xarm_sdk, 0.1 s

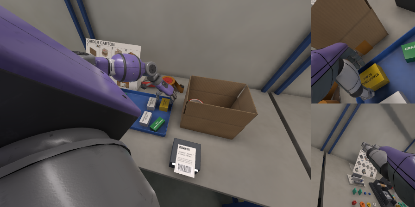R 467 -369 331, 49 8 -87, 85 15 50, 30, tips 55 104 74, 26 144 97, 4 153 102, -18 147 95. L 428 415 71, 7 14 -99, -59 81 7, 62, tips 15 -8 125, 21 -85 126, 4 -85 125, -13 -86 121. Base. Head 51 48. Camera 69 61 600, 42 52 -75, 77 -63 0
right.set_servo_cartesian([466.9, -369.4, 331.1, 150.0, 0.0, 99.6])
right.set_gripper_position(264)
right.move_thumb(55.2, 103.7, 74.3)
right.move_index(26.4, 143.6, 96.7)
right.move_middle(4.4, 153.4, 102.2)
right.move_ring(-17.8, 147.0, 95.3)
left.set_servo_cartesian([427.9, 414.7, 71.5, 175.9, 7.6, -144.6])
left.set_gripper_position(546)
left.move_thumb(15.4, -8.2, 124.7)
left.move_index(20.7, -84.8, 125.5)
left.move_middle(4.0, -85.0, 125.0)
left.move_ring(-12.7, -85.7, 121.4)
base.move(0.0, 0.0, 0.0)
head.move(50.8, 48.2)

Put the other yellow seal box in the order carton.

right.set_servo_cartesian([466.9, -369.4, 331.4, 150.0, 0.0, 99.5])
right.set_gripper_position(260)
right.move_thumb(55.2, 103.7, 74.2)
right.move_middle(4.3, 153.0, 102.8)
right.move_ring(-17.8, 147.1, 95.5)
left.set_servo_cartesian([428.7, 414.1, 49.5, 175.8, 7.7, -144.5])
left.set_gripper_position(547)
left.move_thumb(15.4, -7.8, 124.7)
left.move_index(20.7, -84.9, 125.5)
left.move_middle(4.1, -84.4, 125.0)
left.move_ring(-12.7, -85.1, 121.4)
head.move(50.7, 48.1)
